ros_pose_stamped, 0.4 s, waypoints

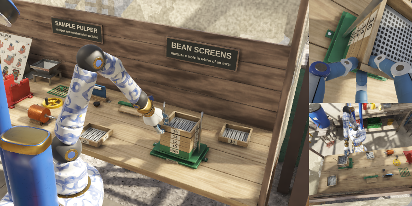R 480 -259 962, 53 -28 -80, -33 -94 11, 12, tips 0 -12 145, 13 9 147, -11 9 146. Base. Camera -932 -565 1859, 86 21 -47, 25 -97 3
pose: {position: {x: 0.4795, y: -0.2591, z: 0.9623}, orientation: {x: 0.937, y: -0.141, z: 0.301, w: 0.106}}
gripper: {position: 0.0125}
thumb: {thumb_x: 0.0000, thumb_y: -0.0122, thumb_z: 0.1452}
index: {index_x: 0.0134, index_y: 0.0088, index_z: 0.1466}
middle: {middle_x: -0.0115, middle_y: 0.0088, middle_z: 0.1456}
base: {forward: 0.0000, left: 0.0000, turn_left: 0.000}

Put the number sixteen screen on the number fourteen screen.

pose: {position: {x: 0.4803, y: -0.2586, z: 0.9627}, orientation: {x: 0.937, y: -0.140, z: 0.303, w: 0.107}}
gripper: {position: 0.0183}
thumb: {thumb_x: 0.0000, thumb_y: -0.0158, thumb_z: 0.1455}
index: {index_x: 0.0153, index_y: 0.0095, index_z: 0.1467}
middle: {middle_x: -0.0140, middle_y: 0.0101, middle_z: 0.1459}
base: {forward: 0.0001, left: 0.0001, turn_left: 0.000}
